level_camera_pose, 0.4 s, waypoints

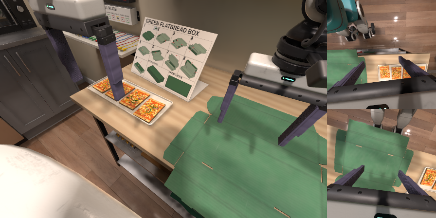R 212 281 222, 0 100 0, -87 0 50, 128. L -156 194 281, 0 100 0, -87 0 49, 128. Base. Head 30 44. Camera 457, 0 70 71, 100 0 0
R553570306500600500413500550128 L461548320500600500413500549128 B500500500 E500500

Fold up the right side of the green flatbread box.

B500500441
